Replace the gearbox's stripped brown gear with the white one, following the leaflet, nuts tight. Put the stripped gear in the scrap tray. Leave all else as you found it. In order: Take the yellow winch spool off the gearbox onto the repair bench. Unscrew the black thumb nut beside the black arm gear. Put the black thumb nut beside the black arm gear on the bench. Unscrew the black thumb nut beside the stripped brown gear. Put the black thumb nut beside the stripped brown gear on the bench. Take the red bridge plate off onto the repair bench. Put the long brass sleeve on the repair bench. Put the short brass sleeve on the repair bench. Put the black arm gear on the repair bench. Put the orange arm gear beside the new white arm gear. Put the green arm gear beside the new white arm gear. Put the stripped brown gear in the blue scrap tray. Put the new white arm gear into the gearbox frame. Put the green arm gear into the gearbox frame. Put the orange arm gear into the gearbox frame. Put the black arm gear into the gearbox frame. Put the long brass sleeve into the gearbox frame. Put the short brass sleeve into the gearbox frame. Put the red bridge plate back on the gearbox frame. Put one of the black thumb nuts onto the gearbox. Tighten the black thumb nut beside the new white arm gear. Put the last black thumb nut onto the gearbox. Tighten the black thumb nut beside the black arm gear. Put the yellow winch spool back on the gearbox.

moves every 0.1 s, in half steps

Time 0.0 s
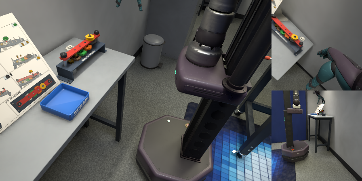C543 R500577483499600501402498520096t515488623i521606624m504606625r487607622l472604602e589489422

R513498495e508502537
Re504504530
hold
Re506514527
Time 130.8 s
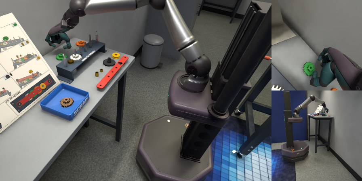C543 R420623445500600500401500513023t516520606i517574607m506544574r490540566l479539559e538557464

hold
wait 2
R504500501
hold
hold
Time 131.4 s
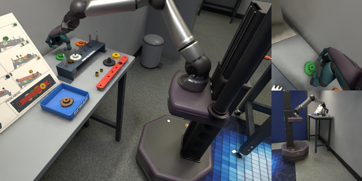C543 R420625445500600500401500513023t516520606i517574607m506544574r490540566l479539559e537558464

R502524502e471536506
R502546502500502500500e467540509
R502556502
R504548499
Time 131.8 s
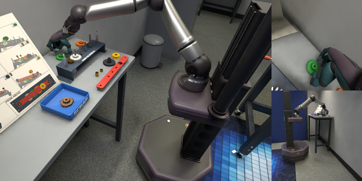C543 R420631445500600500401500514023t516520606i517574607m506544574r490540566l479539559e536560465

R504530499
hold
hold
hold
hold
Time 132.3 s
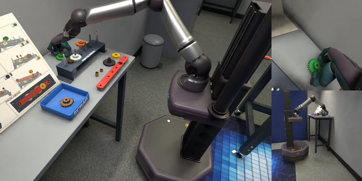C543 R420634445500600500401500514023t516520606i517574607m506544574r490540566l479539559e535560465

Rt500505500i500495500
hold
hold
Rt501502500i501495500
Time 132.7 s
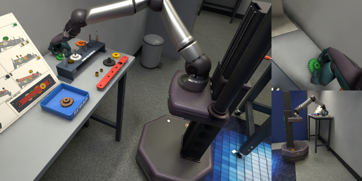C543 R420634445500600500401500514016t516525606i517569607m506544574r490540566l479539559e535560465

Ri501495500
Rt501501500
Rt500503500i500495500
Rt500504500i499500500
Rt500501499i500499499
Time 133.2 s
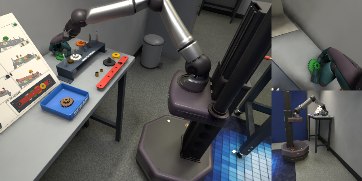C543 R420634445500600500401500514012t517527607i517565608m506544574r490540566l479539559e535560465

Rt500503498i501496498m500500497r500500497l500500498
R504496499
R504478499t500504499i501495498m500500497r500500497l501500497
R504452499t500502499i501495498m500500497r500500497l501501497
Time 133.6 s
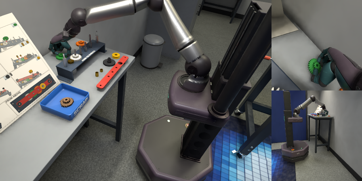C543 R420632445500600500401500514012t517528606i518565608m506544571r490540563l479539557e536560465

R504422499t500501499i501496499m500500497r500500497
R508398498i500496499m500500497r500500497l500501498e492500491
R519386494m500500497r500501498e500494490
R530386490e508486490
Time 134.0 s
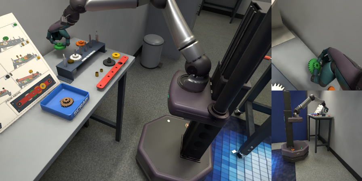C543 R422616445500600500401500514012t518527606i517565608m506544567r490541560l479540554e539556463

R549402481e518478490
R564422476e531472491
R583450468e546466494
R597472463e556464494
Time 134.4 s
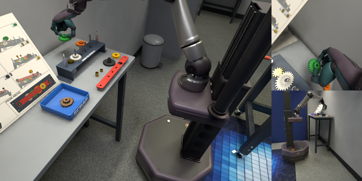C543 R432604440500600500401500514012t518527606i517565608m507544566r491541560l479540554e548548462

R602490462m500500501
R597502465
R574512474t500502499i501495498r499501499
R548518484t499503499m500501499l500501499
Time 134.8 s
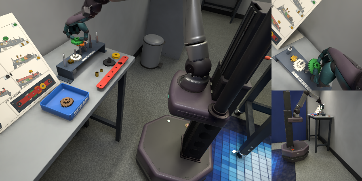C543 R446604435500600500401500514012t518527607i518565608m506544567r490541559l479540554e562540458

R525514493t499502499m500501498r499501498
R514508497t499501499i500496498m500500499r500500499
Ri501496498
Rm500500501r500500501
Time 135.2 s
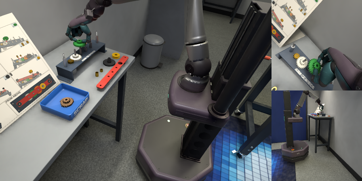C543 R448606434500600500401500514012t517527607i518565608m507544566r490542558l478541553e564539457

hold
hold
R502500500500500498500
R502502500499500496500
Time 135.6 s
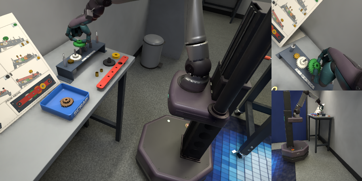C543 R448606434501600500401501514012t517527607i518564608m506544566r490542559l478541553e563539457

R502508500
R504514501
R504522501
R504528501
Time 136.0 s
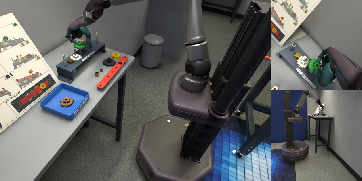C543 R448609434502600500401502514012t517527607i518564608m506544566r490542559l478541553e562539458

R504534501
R504538501e461524518
R504538501e461526518
R504534499
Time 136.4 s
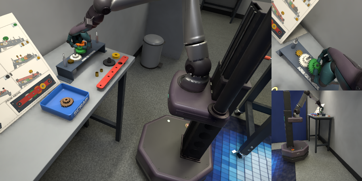C543 R448615434502600500401502514012t517527607i518564608m506544566r490542559l478541553e561540459

R504524499
hold
hold
hold
Rt500501499i500497499
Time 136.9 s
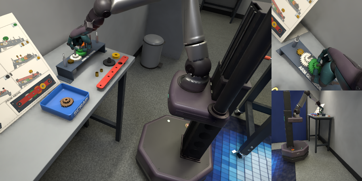C543 R448617434502600500401502514012t517527607i518565608m506544566r490542559l478541553e560541459

Ri500499500
R502500502t500499500i500501500
Rt500496500i500503500
Rt499494501i499505500
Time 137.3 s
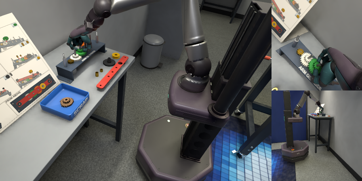C543 R448617434502600500401502514016t517525606i518567608m506544566r490542559l478541553e560541459

Rt499492501i499508500m500499504r500499503l500500502
Rt499496500m500499505r500498503
Rm500500506r500498504l501498503
Rt500501499m500500504r500499503l501498503
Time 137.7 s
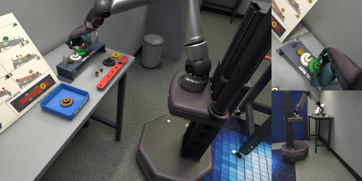C543 R448617434502600500401502514024t516519607i517574608m506544572r490540563l479540556e560541459

hold
R504494501r500500502l500500502
R504470501m500500501l500500502
R504446501
R502440510r500501501
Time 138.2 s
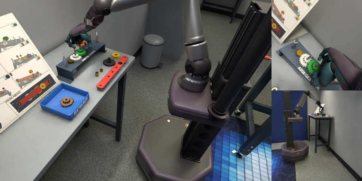C543 R448613434502600500401502514023t516520606i517574608m506543574r490539565l479539559e561540458

R499450525
R490466557500498500500e474532540
R482478590498494502500e470548560
R478490617498492502500e466560573
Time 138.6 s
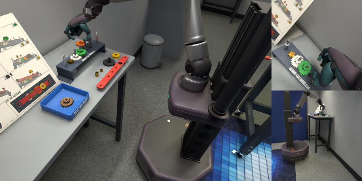C543 R446606441502600500401502513023t516520606i517574608m506543574r490540566l479539559e562542462

R475496632498490502500e463568575
R472498637500490502500e456574573
R472502639500490502500e453580569
R473516632500490502500
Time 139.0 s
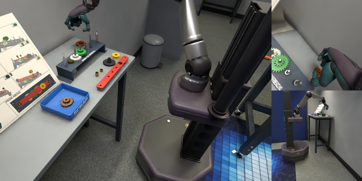C543 R440606463501600500400501507023t516520606i517574608m506543574r490540566l479539559e560551473

R476534621500490502500
R483560594
R489582564500496502500
R495586534
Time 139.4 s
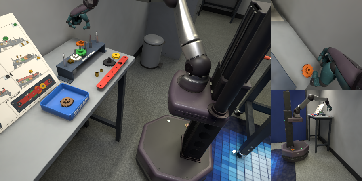C543 R437614481501600499400501503023t516520606i517574608m506543574r490540566l479539559e556560481

R499578515e468550523
R503552504
R504528499
hold
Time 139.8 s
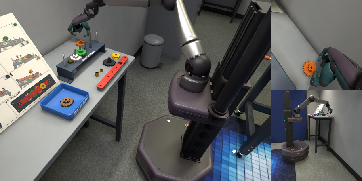C543 R436624483500600500400500502023t516520606i517574608m506543574r490540566l479539559e556564484

hold
hold
hold
R502522500
R502546498500502502500
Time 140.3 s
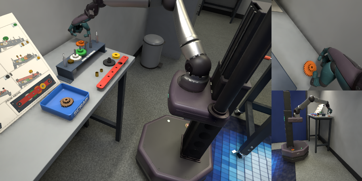C543 R436625483500600500400500502023t516520606i517574608m506543574r490540566l479539559e556564484

R502556498
R504548497
R504528497
R504514499
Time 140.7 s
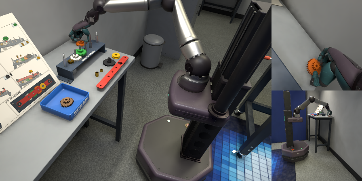C543 R436633483499600500400499503023t516520606i517574608m506543574r490540566l479539559e555566485

hold
hold
hold
Rt501505500i500495500
hold
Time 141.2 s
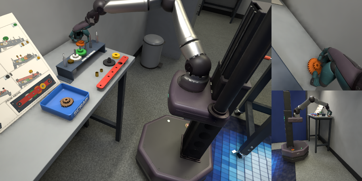C543 R436634483499600500400499503022t516521606i517573608m506543574r490540566l479539559e555566485

Ri500495500
Ri501495500
Rt500501500i500495500
Rt500502500i501495500
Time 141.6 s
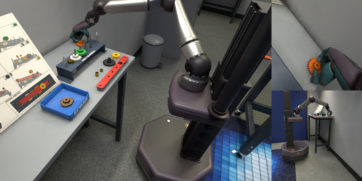C543 R436634483499600500400499503014t517525606i517566608m506543574r490540566l479539559e555566485

Rt500503500i500495500
Rt500499500i500499500
Rt500501499i500498498m500500499r500500499
Rt500504498i501496497m500500497r500500497l500500497
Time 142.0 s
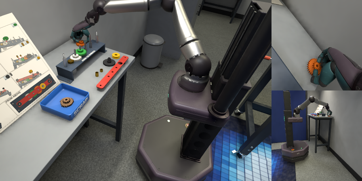C543 R436634483499600500400499503013t517526606i518564608m506543574r490540566l479539559e555566485

R504496499t501506498i501494497l501500497
R504476499m500500497r500500497
R502450498m500500497r500500497l501501498
R504420497t500502499i501495499m500500497l501500498e480502490
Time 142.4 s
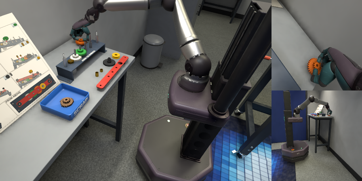C543 R436629482499600500400499503012t518527607i518565608m507544570r490540562l479540556e556565485

R505398493t499501499i501496499m500500497r500500497l500500498e478494484
R510386481m500500497r500501498l500501498e483486479
R517386466500498500500e484478475
R525404446500488500500
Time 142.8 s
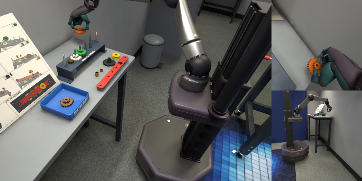C543 R437611479499600500400499502012t517527607i518564608m507544566r490541559l479541554e558560481

R530426428500476500500
R538454410500468500500
R543474395500464500500
R548488388500462500500e495508505
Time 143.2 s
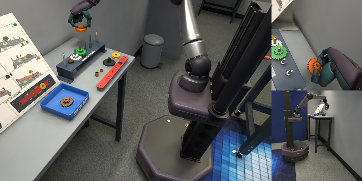C543 R443603464499600500401499485012t517527607i518564608m507544566r490541559l479541553e562555479

R548496386498462500500
R545502394498464500500m500500501
R540506408498470500500t500502499i500495498m500501500
R533512432i500495498
